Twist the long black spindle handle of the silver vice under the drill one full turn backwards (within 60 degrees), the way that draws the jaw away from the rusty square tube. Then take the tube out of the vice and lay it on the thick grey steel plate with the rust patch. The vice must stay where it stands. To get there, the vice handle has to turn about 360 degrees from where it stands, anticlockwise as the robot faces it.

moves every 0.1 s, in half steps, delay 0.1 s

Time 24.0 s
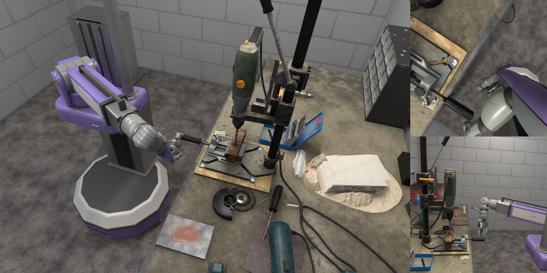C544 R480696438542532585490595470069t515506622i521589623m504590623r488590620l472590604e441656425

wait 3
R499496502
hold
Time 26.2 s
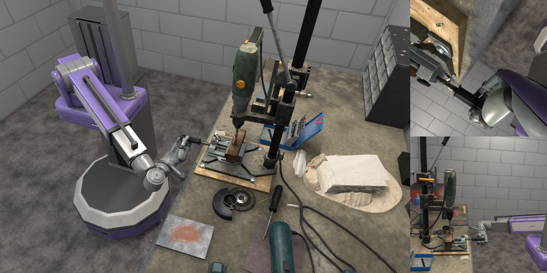C544 R487702452539449576517585549020t515529622i521564623m504564623r487563620l472563608e444697420

Rt503523491i499486497m500491498r500494498l500496500
Rt504531485i499481494m500489496r501492497
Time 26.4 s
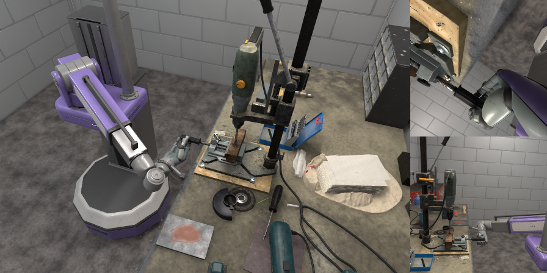C544 R487702452539449576517586549017t515530622i521562623m504562622r487562620l472561608e444697420

hold
Rt504531485m501490496r501494498l500499500
hold
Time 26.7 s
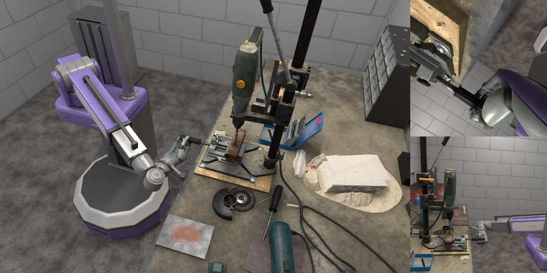C544 R487702452539449576517586549016t515531622i521561622m504561622r488561620l472559608e444696420

R497498501497500501500t504530486
R496496498486500506500t503528488i500485496m500491497
R496494498469500511500t503525489i500486496m500492497r500495498
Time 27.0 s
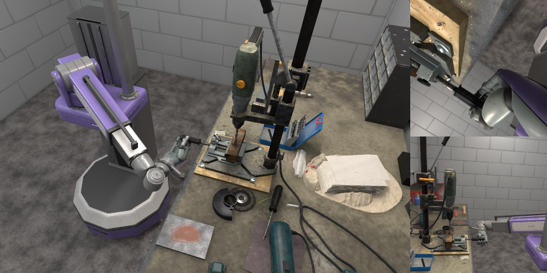C544 R487702452539449577517586548016t515531622i521561622m504561623r488561620l472558608e443696420

R496490498449500518500t502523490i499487496
R498486499433500523500t502520492i499490497m501494497r500496499
